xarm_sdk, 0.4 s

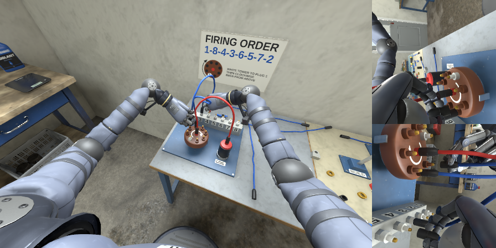R 702 38 155, 65 32 -69, -48 87 -5, 10, tips 16 32 124, 24 56 125, 6 56 126, -10 42 56, -22 42 51. L 569 113 164, 50 -46 -74, 72 69 5, 10, tips 15 -31 124, 25 -55 125, 7 -55 126, -10 -42 56, -22 -42 51. Base. Camera 127 19 638, 65 16 -74, 24 -97 0
right.set_servo_cartesian([701.9, 38.0, 154.8, -175.7, 46.5, -148.0])
right.set_gripper_position(86)
right.move_thumb(15.9, 31.5, 124.5)
right.move_index(23.8, 56.3, 124.9)
right.move_middle(6.2, 56.1, 125.6)
right.move_ring(-10.4, 42.5, 56.0)
right.move_little(-21.9, 41.7, 50.9)
left.set_servo_cartesian([569.2, 113.5, 164.0, 176.1, 42.4, 131.4])
left.set_gripper_position(85)
left.move_thumb(14.7, -30.5, 124.3)
left.move_index(25.0, -54.7, 125.5)
left.move_middle(7.3, -55.5, 125.6)
left.move_ring(-10.4, -42.3, 55.7)
left.move_little(-22.0, -42.3, 50.8)
base.move(0.0, 0.0, 0.0)

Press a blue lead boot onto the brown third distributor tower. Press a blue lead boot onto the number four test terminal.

right.set_servo_cartesian([702.1, 37.5, 150.4, -175.0, 46.4, -147.4])
right.set_gripper_position(0)
right.move_thumb(16.0, 49.4, 118.8)
right.move_index(22.3, 48.9, 122.1)
right.move_middle(5.7, 47.4, 121.3)
right.move_ring(-10.1, 42.3, 56.2)
right.move_little(-21.5, 41.7, 50.9)
left.set_servo_cartesian([569.4, 113.8, 158.1, 176.3, 41.7, 131.6])
left.set_gripper_position(0)
left.move_thumb(17.1, -48.6, 118.3)
left.move_index(21.9, -45.9, 122.2)
left.move_middle(6.0, -46.2, 121.1)
left.move_ring(-10.6, -42.6, 55.6)
left.move_little(-21.4, -41.4, 51.4)
